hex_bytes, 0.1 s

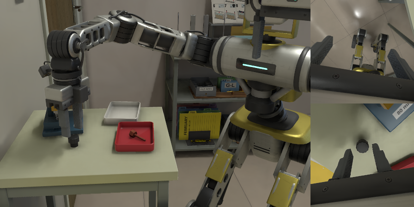R -205 367 727, 0 100 0, 39 0 92, 39. L 252 155 608, 0 100 0, -77 0 64, 110. Base. Camera 418, 0 38 92, 100 0 0

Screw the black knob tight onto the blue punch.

7FC805872800800800A49800800800800800800000800800800
